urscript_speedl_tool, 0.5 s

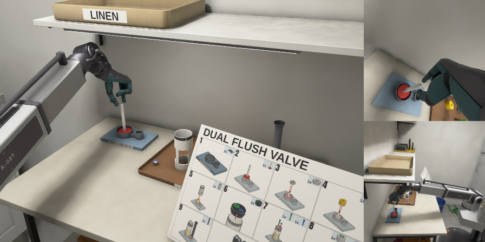R -236 501 1183, 8 99 -6, 62 0 78, 6, tips 15 30 122, 15 66 123, 6 36 86, -9 31 78, -18 32 70. Base. Camera 661, -1 44 90, 100 1 0

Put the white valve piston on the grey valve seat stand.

speedl(in_tool([0.002, -0.022, 0.021, 0.00, 0.00, 0.00]), a=5)
rq_move(238)
set_thumb([0.000, 0.000, 0.000])
set_index([0.000, 0.000, 0.000])
set_middle([0.000, 0.000, 0.000])
set_ring([0.000, 0.000, 0.000])
set_little([0.000, 0.000, 0.000])
set_base([0.000, 0.000, 0.000])
